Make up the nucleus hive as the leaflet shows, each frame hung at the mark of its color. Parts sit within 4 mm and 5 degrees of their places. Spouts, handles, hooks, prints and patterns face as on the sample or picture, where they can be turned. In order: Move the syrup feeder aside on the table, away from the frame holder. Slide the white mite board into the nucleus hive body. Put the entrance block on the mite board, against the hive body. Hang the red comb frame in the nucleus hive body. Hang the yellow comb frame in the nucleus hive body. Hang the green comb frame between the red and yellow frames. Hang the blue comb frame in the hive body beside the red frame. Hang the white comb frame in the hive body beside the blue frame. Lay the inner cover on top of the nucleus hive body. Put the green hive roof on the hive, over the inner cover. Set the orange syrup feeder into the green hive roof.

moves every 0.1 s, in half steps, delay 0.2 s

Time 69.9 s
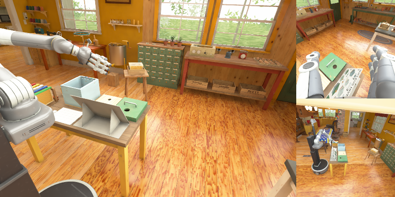C529 R433577505585545527528506404152t500408676i530590678m500590678r470590678e284534448

hold
B500500498
B500500493
B500500487
B500500480
R502500499 B500500473
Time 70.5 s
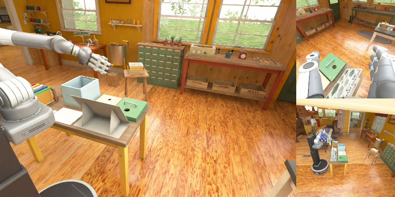C529 R435577503585545526526506404152t500408676i530590678m500590678r470590678e284534449

B500500466
R502500499 B500500461
R502500499 B500500455
B500500450
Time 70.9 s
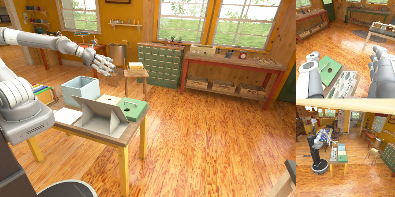C529 R445577495587545518518506402152t500408676i530590678m500590678r470590678e289534454

B500500445
B500500440
B500500435
R502500499 B500500431
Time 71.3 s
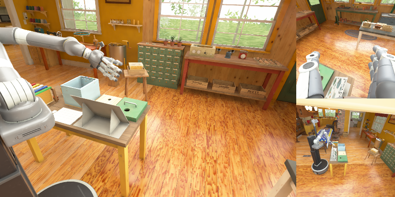C529 R460577478589545504502506400152t500408676i530590678m500590678r470590678e300534462

B500500428
B500500425
R499500498 B500500422
B500500420
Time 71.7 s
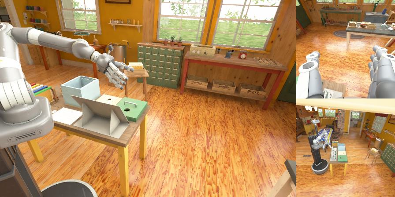C529 R476577452588545485480505402152t500408676i530590678m500590678r470590678e316534470

B500500419
B500500418
B500500417
B500500416
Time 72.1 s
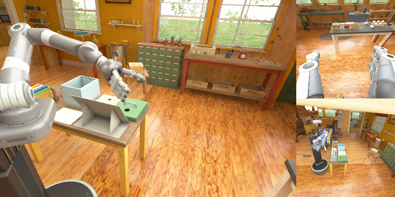C529 R487577418581545464457506410152t500408676i530590678m500590678r470590678e336534476

B500500417
B500500418
B500500420
B500500423
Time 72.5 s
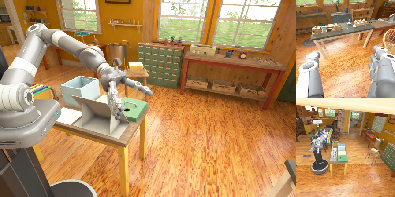C529 R490577382569545444435506424152t500408676i530590678m500590678r470590678e358534476

B500500425
B500500428
B500500432
B500500436
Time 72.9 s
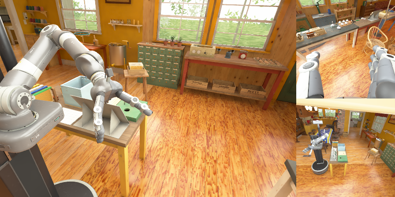C529 R483577349554545429419506441152t500408676i530590678m500590678r470590678e378534471

B500500441
B500500446
B500500451
B500500456
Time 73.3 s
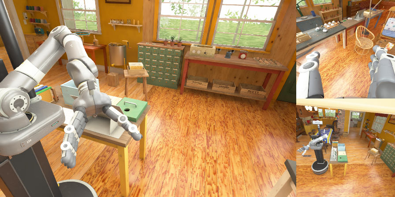C529 R473577324540545420409506458152t500408676i530590678m500590678r470590678e393534464

R501500502 B500500462
B500500468
B500500474
B500500481
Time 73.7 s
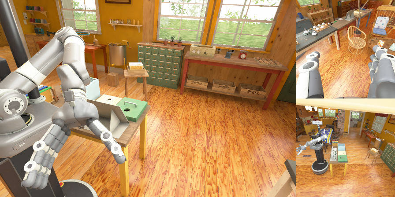C529 R463577308529546416405506470152t500408676i530590678m500590678r470590678e403534457

B500500488
R501498502 B500500494
B501500500
B505500504
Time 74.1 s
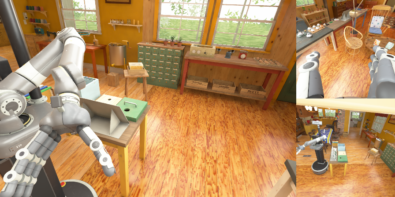C529 R458577302525546414403506475152t500408676i530590678m500590678r470590678e407534453

B509500508
B514500511
B518500514
B522500517
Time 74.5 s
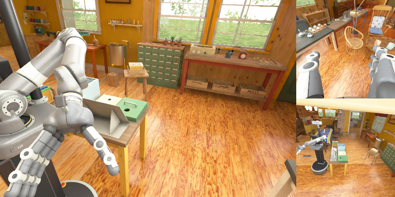C529 R462577303526545415404506474152t500408676i530590678m500590678r470590678e408534453

B525500521
B530501524
B534501527
R503502501 B538501528
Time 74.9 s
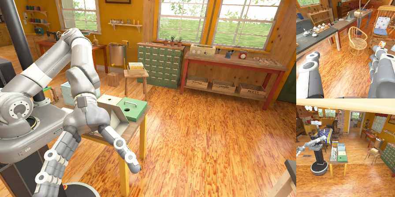C529 R475577304531545416405506468152t500408676i530590678m500590678r470590678e413534451

B541501531
B545501534
B548502537
B551502540
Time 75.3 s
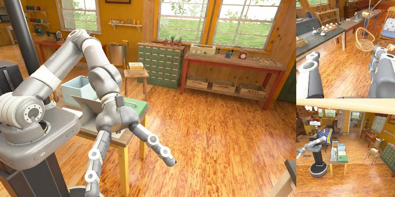C529 R498577307538545419409506460152t500408676i530590678m500590678r470590678e421535448

B554502541
B557502543
B559503546
B562503548
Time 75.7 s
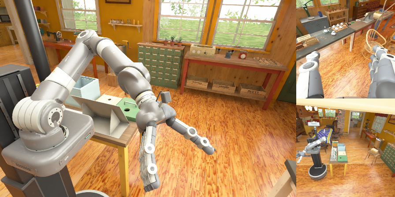C529 R527577315548545425414506449152t500408676i530590678m500590678r470590678e433535445

B565503548
B567503549
B568504552
B569504553
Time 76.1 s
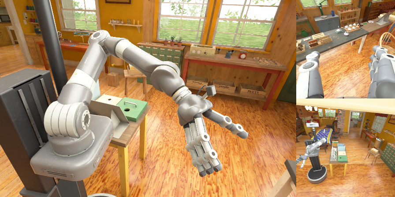C529 R561577329559545433423506436152t500408676i530590678m500590678r470590678e448535443

B571504553
B572504553
B573504555
B573504555
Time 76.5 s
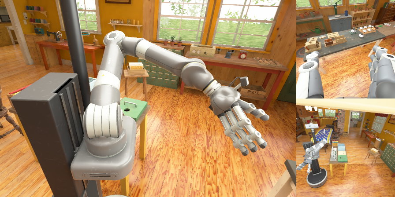C529 R596577350569545444435506424152t500408676i530590678m500590678r470590678e465535444

B574504556
B574504556
R501500502 B573504556
B573504555
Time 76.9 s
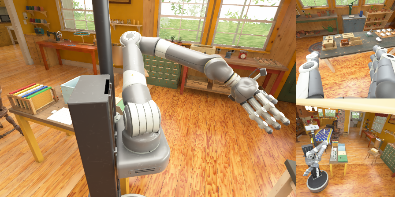C529 R628577379578545457449506414152t500408676i530590678m500590678r470590678e483535448

B573504555
B572504554
B570504553
B569504552
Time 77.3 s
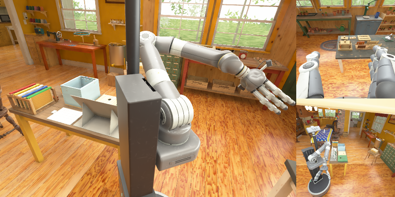C529 R655577412584545471465506406152t500408676i530590678m500590678r470590678e499535455

B568504551
B566504549
B563504547
B561504545
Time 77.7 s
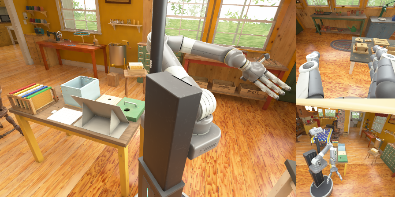C529 R674577448588545485481506402152t500408676i530590678m500590678r470590678e514535464

B559503542
B556503539
B553503537
R498498496 B550502534
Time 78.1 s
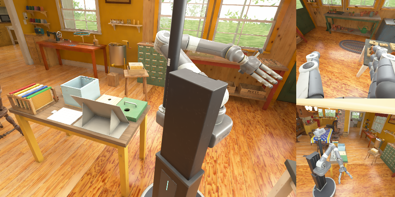C529 R686577481589545498495505400152t500408676i530590678m500590678r470590678e525535474

B547502530
B544502530
B540501527
B536501522
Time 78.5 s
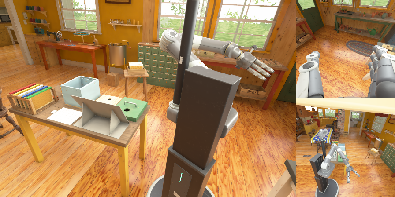C529 R692577509589546509508506400152t500408676i530590678m500590678r470590678e533535484

B532501520
B528501518
B524500514
B521500511
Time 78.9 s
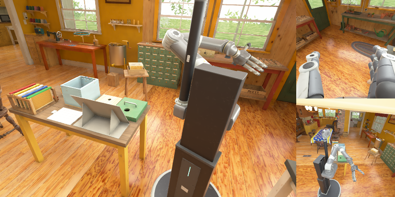C529 R694577530587546517516505401152t500408676i530590678m500590678r470590678e538535491

R502500499 B517500510
B512500508
B507500505
B503500504
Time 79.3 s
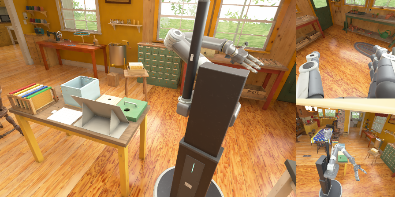C529 R695577541587546520520505402152t500408676i530590678m500590678r470590678e541535496

B502500504
B505500506
B509500508
B513500510
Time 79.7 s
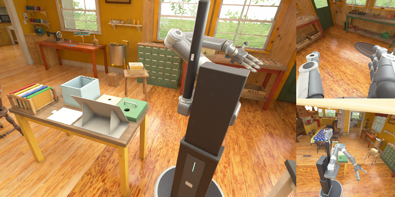C529 R695577542587545521521506402152t500408676i530590678m500590678r470590678e542535497

B517500511
B521500513
B525500516
B529500519
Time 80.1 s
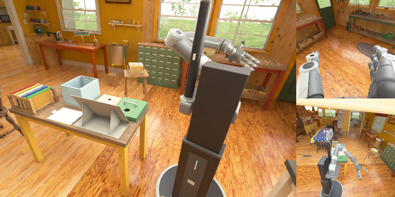C529 R695577551586545524524506403152t500408676i530590678m500590678r470590678e543534500

B533500522
B536501526
B540501530
R498500501 B544501531
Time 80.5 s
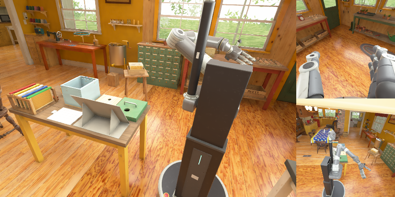C529 R695577568584545530531506405152t500408676i530590678m500590678r470590678e547534507

B547501533
B550502537
B553502540
B555502540
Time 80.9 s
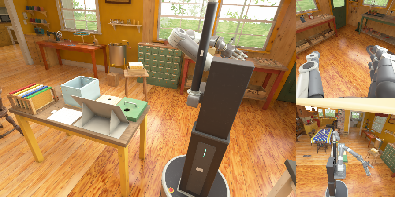C529 R692577594581545538540506409152t500408676i530590678m500590678r470590678e550535517

B558502542
B561502545
B564503547
B565503548
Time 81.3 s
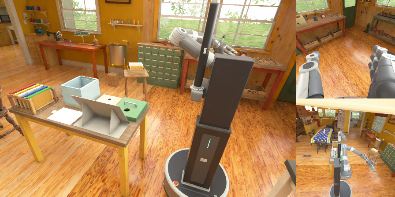C529 R684577625575545548552506414152t500408676i530590678m500590678r470590678e554535530

B567503548
B568503550
B570504552
B572504552
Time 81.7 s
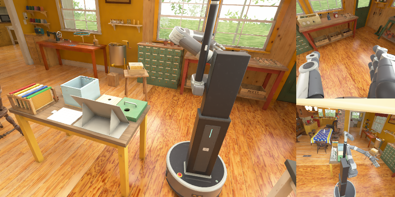C529 R670577660567545559564506423152t500408676i530590678m500590678r470590678e556535547

R498500501 B573504551
B573504552
B573504553
B573504553
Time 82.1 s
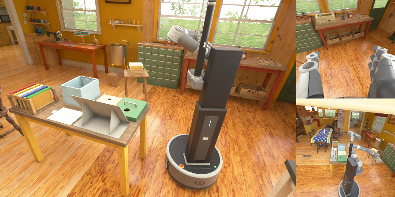C529 R649577696556545569576506435152t500408676i530590678m500590678r470590678e555535565

B574504553
B574504552
B573504552
B572504552
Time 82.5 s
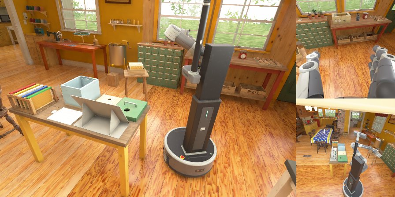C529 R622577728544545578586506449152t500408676i530590678m500590678r470590678e551535583

B572504551
B571504549
B569503548
B568503546
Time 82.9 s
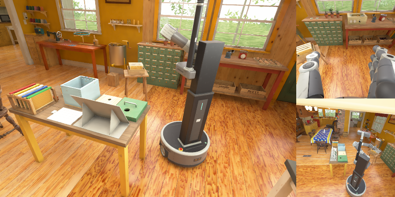C529 R589577755530545584593506464152t500408676i530590678m500590678r470590678e544535600

B566503546
B564503545
B561503543
B559503541
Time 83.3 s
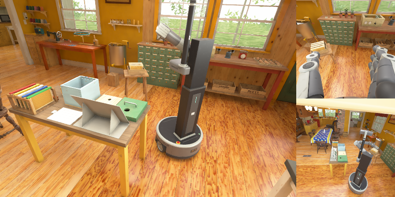C529 R556577775517546587597505478152t500408676i530590678m500590678r470590678e535535615

B557502538
B554502536
B551502535
B548501533
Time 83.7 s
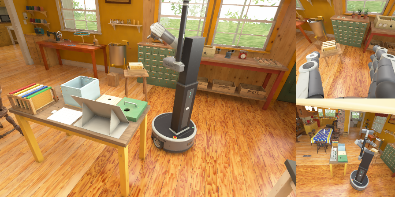C529 R525577788505545589599505491152t500408676i530590678m500590678r470590678e526535627

B545501529
R501500502 B541501528
B538501526
B534501523
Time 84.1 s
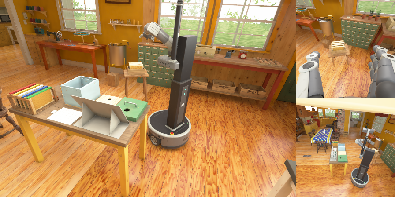C529 R499577796496546589600505502152t500408676i530590678m500590678r470590678e517535636

B530501521
B527500518
R504498500 B523500514
R503500501 B519500512
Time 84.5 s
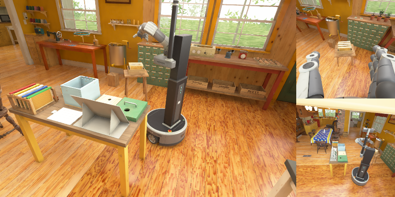C529 R480577799489545588599505510152t500408676i530590678m500590678r470590678e510535641

B514500511
B510500508
B507500506
hold
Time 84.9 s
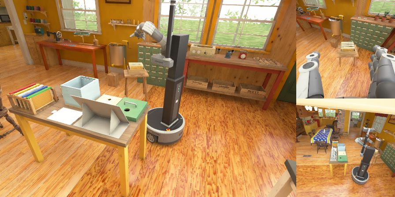C529 R472577801486545588599505513152t500408676i530590678m500590678r470590678e505535644

B505500503
B513500505
B523500506
B531500505
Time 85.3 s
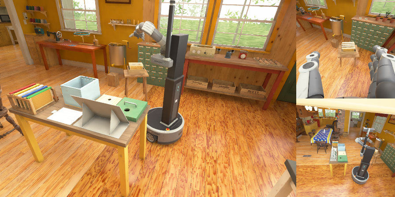C529 R469577801485545588599506514152t500408676i530590678m500590678r470590678e504534645

B540500505
B547500507
B554500509
B559500511
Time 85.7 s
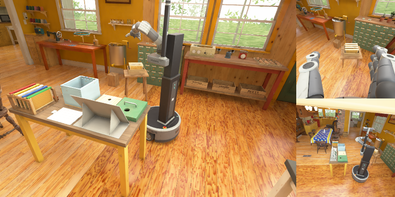C529 R457577807483545587598506516152t500408676i530590678m500590678r470590678e495534652

B563501513
B566501514
B567501512
B568501512
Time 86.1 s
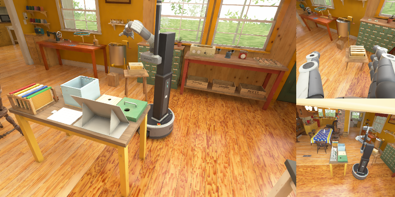C529 R430577821479545587598506520152t500408676i530590678m500590678r470590678e477534666

B567501513
B564501512
B560500511
B555500511
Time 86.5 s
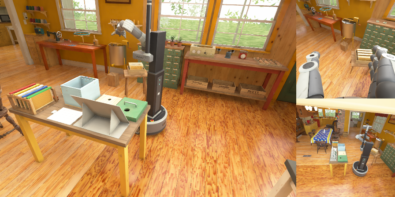C529 R402577834476546586597506524152t500408676i530590678m500590678r470590678e455534681

B548500511
B542500510
B534500507
B525500506
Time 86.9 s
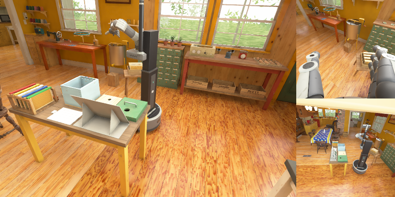C529 R380577844474546585596505527152t500408676i530590678m500590678r470590678e436535693

B516500503
B507500502
B502500504
B501500510
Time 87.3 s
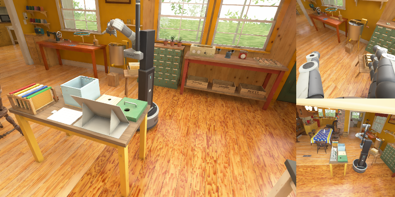C529 R370577848473546585596505528152t500408676i530590678m500590678r470590678e427535698

B504500517
R498500501 B506500524
B508500530
R499500498 B510500535
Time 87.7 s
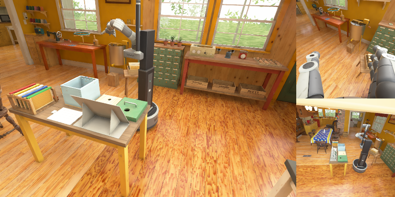C529 R366577844469545584595506532152t500408676i530590678m500590678r470590678e428534698

B512501541
B513501547
B514501552
B516501556
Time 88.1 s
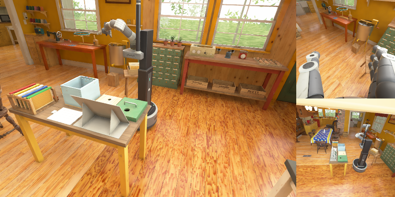C529 R353577832460545579590506543152t500408676i530590678m500590678r470590678e432535694

B517501561
B518501566
B519501570
R501498497 B520502573
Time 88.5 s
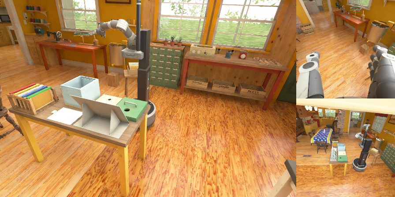C529 R336577810446545571581506558152t500408676i530590678m500590678r470590678e438535689

R499500498 B521502577
B522502578
B522502579
B522502581
